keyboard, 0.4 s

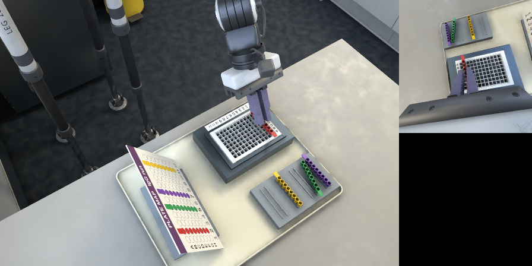R 133 605 411, 30 84 -46, -84 0 -54, 8. Camera 679, 0 85 52, 100 0 0

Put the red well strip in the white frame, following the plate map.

> f8 x1
